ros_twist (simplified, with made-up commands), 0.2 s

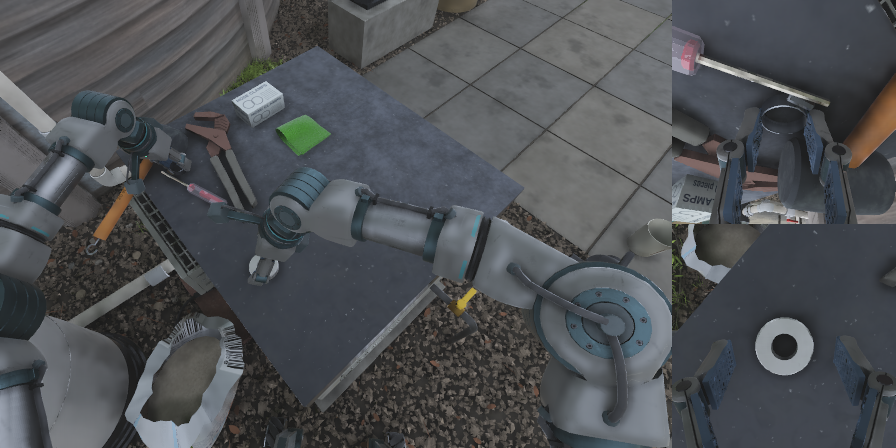R 555 172 773, -2 44 -90, 100 4 0, 78. L 778 427 742, 34 0 -94, 1 100 1, 34. Base. Head 6 60. Camera 335 10 1314, 49 5 -87, 11 -99 0

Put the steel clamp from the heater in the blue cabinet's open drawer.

right_twist: {linear: {x: 0.002, y: -0.003, z: -0.083}, angular: {x: 0.00, y: 0.00, z: 0.00}}
right_gripper: {position: 0.078}
left_twist: {linear: {x: 0.000, y: 0.000, z: 0.000}, angular: {x: 0.00, y: 0.00, z: 0.00}}
left_gripper: {position: 0.026}
cmd_vel: {linear: {x: 0.000, y: 0.000}, angular: {z: 0.00}}
head: {pan: 0.00, tilt: 0.00}
